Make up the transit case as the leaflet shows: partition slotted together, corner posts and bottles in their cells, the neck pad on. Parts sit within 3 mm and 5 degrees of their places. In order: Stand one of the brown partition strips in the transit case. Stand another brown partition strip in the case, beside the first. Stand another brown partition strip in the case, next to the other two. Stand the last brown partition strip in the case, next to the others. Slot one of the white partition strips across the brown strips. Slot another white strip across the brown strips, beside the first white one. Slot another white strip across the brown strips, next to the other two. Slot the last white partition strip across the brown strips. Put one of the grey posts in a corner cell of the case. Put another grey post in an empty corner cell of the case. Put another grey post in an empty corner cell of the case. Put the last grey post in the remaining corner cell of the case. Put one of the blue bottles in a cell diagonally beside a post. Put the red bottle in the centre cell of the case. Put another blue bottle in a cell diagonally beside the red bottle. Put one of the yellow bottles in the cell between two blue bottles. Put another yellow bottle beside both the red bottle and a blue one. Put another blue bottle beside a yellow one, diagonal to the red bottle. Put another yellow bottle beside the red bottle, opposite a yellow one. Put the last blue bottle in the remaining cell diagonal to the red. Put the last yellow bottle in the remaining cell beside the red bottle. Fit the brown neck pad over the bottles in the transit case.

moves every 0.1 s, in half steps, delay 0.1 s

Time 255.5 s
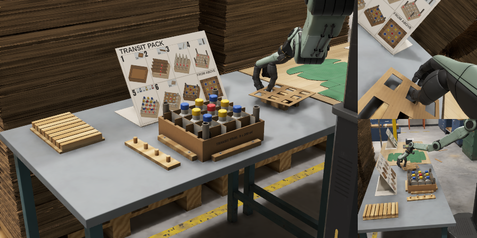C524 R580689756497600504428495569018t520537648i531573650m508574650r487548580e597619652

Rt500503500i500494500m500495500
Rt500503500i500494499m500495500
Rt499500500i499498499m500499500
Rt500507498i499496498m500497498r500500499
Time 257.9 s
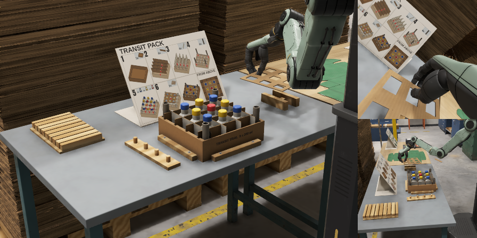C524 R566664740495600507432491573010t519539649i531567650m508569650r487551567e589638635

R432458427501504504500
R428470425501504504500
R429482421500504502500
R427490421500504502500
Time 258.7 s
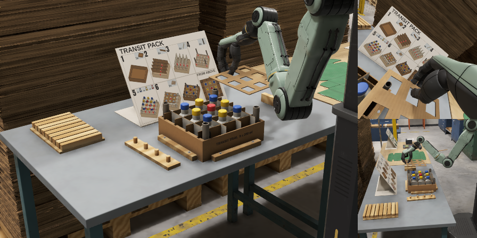C524 R534654706492599511438487577010t519539649i531567650m508569650r487551567e576653610

R427508421500504502500
R429508421499504504500
R430510423501504504500
R434512428502504502500
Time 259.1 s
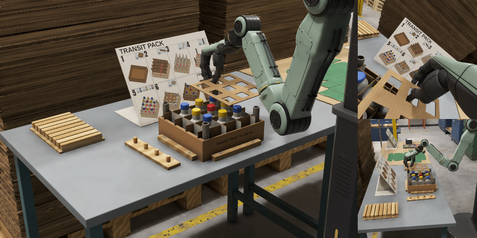C524 R518656688490599513441484580010t519539649i531567650m508569650r487551567e573658597

R448510442
R463506460500502502500
R481504481
hold
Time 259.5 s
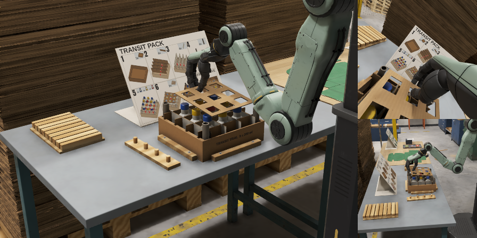C524 R507658677490599514444483581010t519539649i531567650m508569650r487551567e572659591

Rt503520493r500501500
R502500500
hold
R500502502500502498500
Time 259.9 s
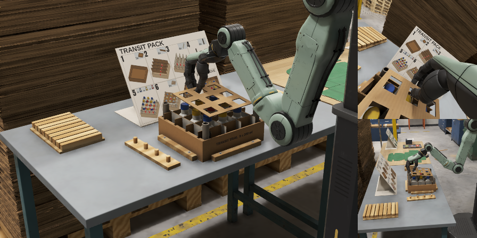C524 R507658677489599514444483581009t519540648i531567650m508569650r487552567e572659591

R497504504500506498500
R497508504500506498500
R497512504500504500500
R500514502502502500500
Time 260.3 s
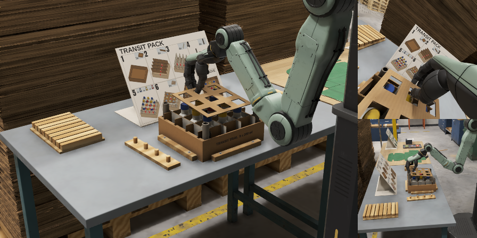C524 R507659678491599514446483582009t519540648i531567650m508569650r487552567e572659591

R500516498
R501514496504500503500
R500508498
R502502498504500503500
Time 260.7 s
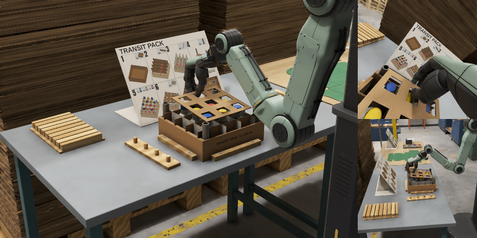C524 R507663677490598516447481583009t519540648i531567650m508569650r487552567e574660587

R502502498506500503500
R503502496504500503500
R503500496504500503500
R502500498504500503500
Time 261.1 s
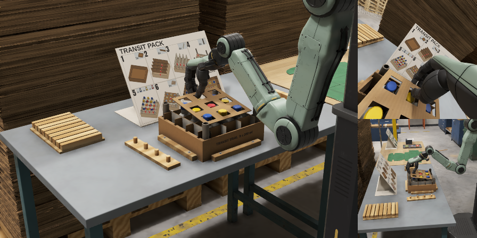C524 R507663677488597519447478582009t519540648i531567650m508569650r487552567e576661585

R500500498502500502500
R500500498502500502500
R500500498504500503500
R502500498504500503500
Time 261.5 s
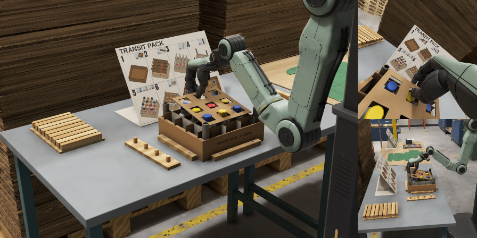C524 R507663677487597521448475582009t519540648i531568650m508569650r487552567e577661583

R502500498504500503500
hold
R500500498502500502500
hold
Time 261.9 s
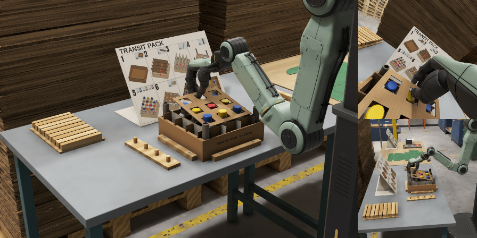C524 R508663677485596523448472581009t519540648i531568650m508569650r487552567e578661581

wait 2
Rt502511497i499494498m500495498
Rt500501500i500499500m500499500
Rt500499500i500501500m500501500
hold
Rt500499500i500501500m500501500
Rm500501500
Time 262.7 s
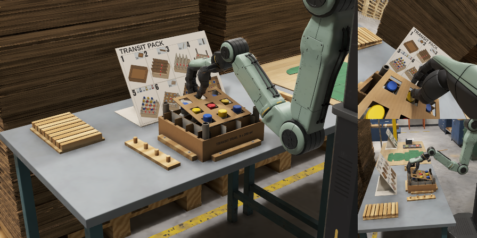C524 R508663676484596524448472581013t519538648i531569651m508571650r487552567e578661581

Rt500495500i500504500m500505500
Rt500492500i500512500m500509499r500498505
Rt500490500i499509499m500507499r500499506
Rr500499506
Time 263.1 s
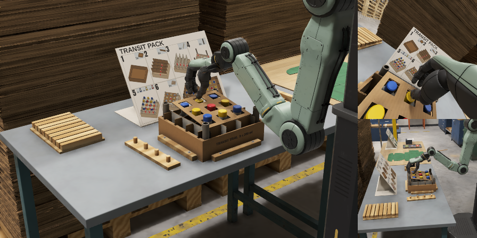C524 R508663676484596524448472581023t519535648i531577651m508577650r487550570e578661581

Rt501492501i500500499r500499507
Ri500499500
Rm500499500r500499505
Rt500494501
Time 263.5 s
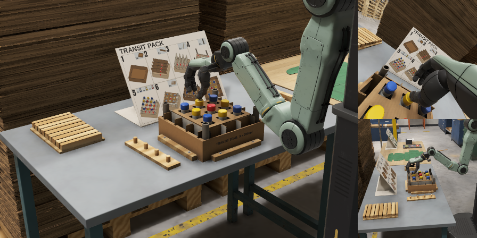C524 R508662677484596524448472581029t520531648i531579650m508579649r487549577e578661581

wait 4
Rt499495501
Rt499495502
hold
hold
R500498500
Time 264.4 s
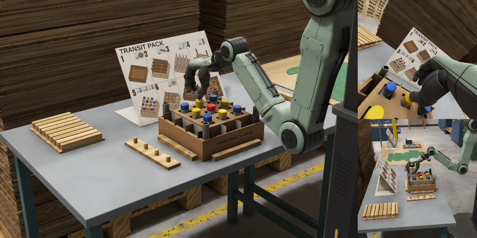C524 R508662677484596524448472581028t519531649i531578650m508578649r487549580e578661581

R500480500
R502456498t500497500
R505436493t500504499
R508428487t501506499
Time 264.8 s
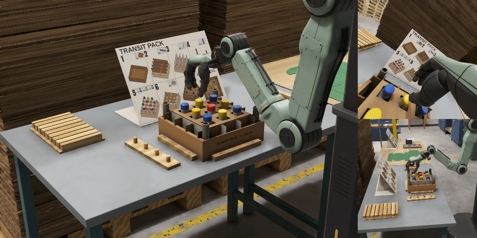C524 R508655676484596524448472581033t519526650i531578650m508578649r487549580e576660585

R513428478t500506499
R518428470
R521430467t500502500
R521438469
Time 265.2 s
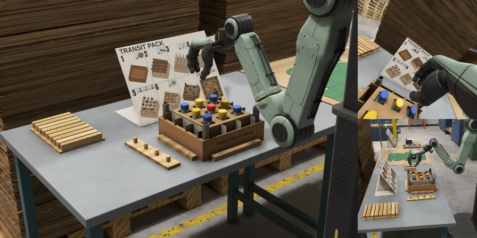C524 R511639671484596524449471581027t519533649i531578650m508578649r487549580e571659591

R516454476
R510470485
hold
R500496498
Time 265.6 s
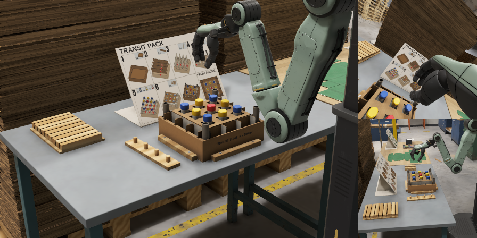C524 R514630666484596524449471581026t519533649i531578650m508578649r487549580e569658594

hold
R500500500
hold
hold
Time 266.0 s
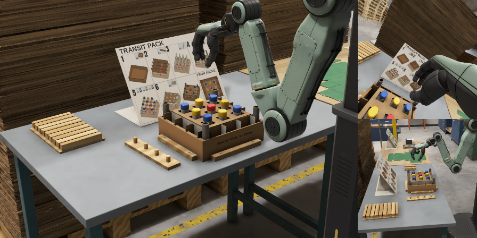C524 R514630666484596524448472581026t519533649i531578650m508578649r487549580e569657594

hold
hold
hold
hold
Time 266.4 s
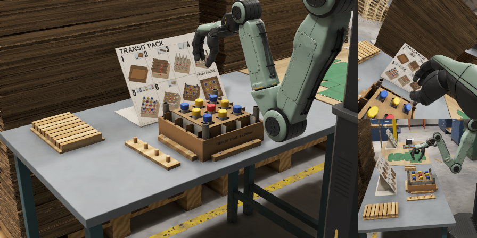C524 R514630666484596524448472581026t519533649i531578650m508578649r487549580e569657595

hold
hold
hold
hold
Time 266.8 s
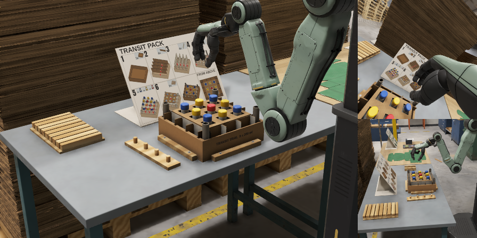C524 R514630666484596524448472581026t519533649i531578650m508578649r487549580e569657595

done
